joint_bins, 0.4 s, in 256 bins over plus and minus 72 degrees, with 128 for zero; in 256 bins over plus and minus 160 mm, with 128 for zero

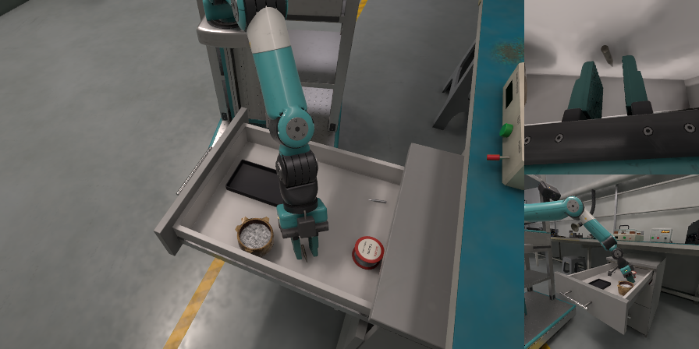R joints -29 70 71 4 8 5, 820 202 28, 48 19 -86, -37 93 0, 24. Torso joints 411. Camera 1120 208 673, -59 -17 -79, -20 98 -6

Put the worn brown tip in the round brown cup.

128 130 126 128 128 128 64 128
